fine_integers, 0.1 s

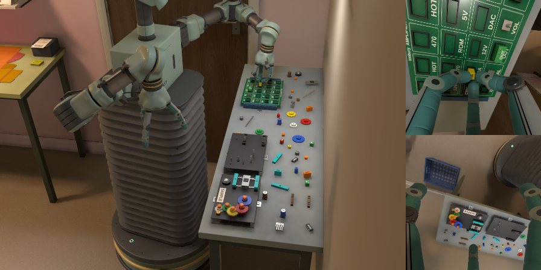R 285 -443 321, 0 0 -100, 0 100 0, 142, tips 0 -82 147, 71 41 147, -71 41 147. L 371 395 60, -14 -5 -99, -60 -79 12, 9, tips 0 13 146, 11 -6 145, -10 -6 145. Base. Camera 905 -1489 1164, -33 74 -59, 92 38 -4
28492,-44338,32095,-1,-31394,4,14210,0,-8185,14667,7071,4081,14673,-7072,4081,14673,37095,39490,5954,28839,-9839,-1835,882,0,1266,14577,1079,-633,14526,-1044,-603,14533,0,0,0

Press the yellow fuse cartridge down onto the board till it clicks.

28487,-44345,32093,-1,-31380,7,14210,0,-8180,14669,7068,4079,14675,-7068,4079,14675,37119,39512,6360,29255,-9979,-1039,556,0,977,14675,887,-488,14676,-854,-458,14683,7,-8,-6
